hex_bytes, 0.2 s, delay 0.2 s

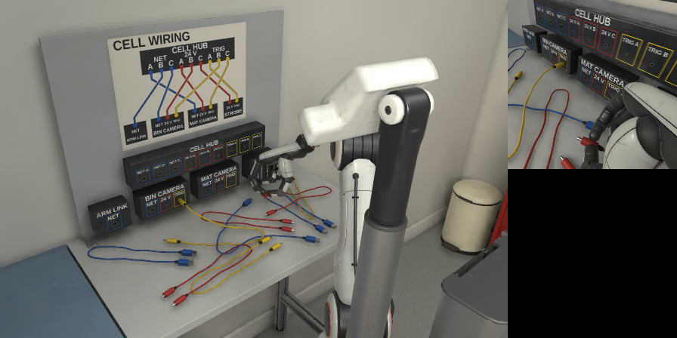R 46 729 1180, -20 90 -38, -89 0 46, 0, tips 24 51 154, 26 79 156, 9 64 90, -14 60 81, -31 59 73. Base. Camera 772, 1 47 88, 100 -1 0

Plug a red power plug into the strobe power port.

8128007CC7AC8058B5FFF8038107F68047F17F8800800800800800800800800800800800800
